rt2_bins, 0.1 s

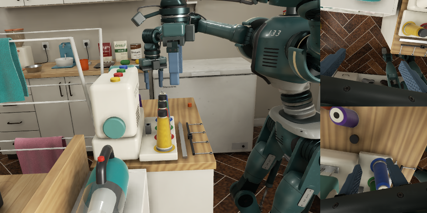R 510 -208 166, 0 0 -100, -97 -25 0, 50. L 501 306 329, 0 0 -100, -26 -96 0, 110. Base. Camera 618 960 480, -10 -94 -33, -99 13 -5

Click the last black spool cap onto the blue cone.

0 137 124 113 127 129 114 138 128 128 128 128 128 128 0 128 128 128
